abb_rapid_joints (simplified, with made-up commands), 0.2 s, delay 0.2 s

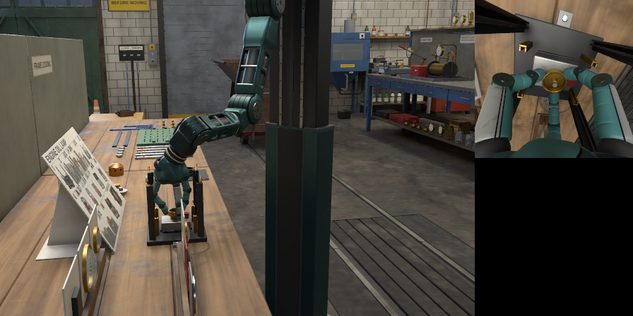R joints -11 16 76 -39 -81 -113, 486 1 68, -9 -5 -99, -56 83 1, 33, tips 0 -24 151, 22 13 152, -22 13 152. Torso joints 826. Base. Camera 1306 969 517, -73 -65 -23, -66 75 -1
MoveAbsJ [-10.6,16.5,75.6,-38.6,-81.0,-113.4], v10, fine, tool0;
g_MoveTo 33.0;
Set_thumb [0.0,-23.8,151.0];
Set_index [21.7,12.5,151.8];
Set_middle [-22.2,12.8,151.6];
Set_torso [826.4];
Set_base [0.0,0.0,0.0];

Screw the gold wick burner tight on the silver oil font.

MoveAbsJ [-10.8,16.8,75.3,-39.0,-81.7,-113.0], v10, fine, tool0;
g_MoveTo 20.5;
Set_thumb [0.0,-24.9,151.0];
Set_index [22.7,12.6,151.8];
Set_middle [-23.3,12.8,151.7];
Set_base [-0.1,0.0,0.0];
